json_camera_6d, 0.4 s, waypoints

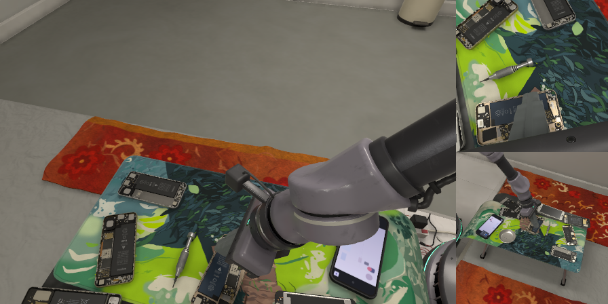R -6 165 493, -43 45 78, 39 -69 61, 0. Camera 941, 0 -66 -75
{"arm": {"position": [-0.006, 0.165, 0.493], "rotation": [-0.814, -0.568, -0.120, 0.392, -0.690, 0.609], "gripper": 0.000}}

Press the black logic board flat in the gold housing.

{"arm": {"position": [0.000, 0.166, 0.512], "rotation": [-0.809, -0.580, -0.097, 0.419, -0.683, 0.598], "gripper": 0.000}}
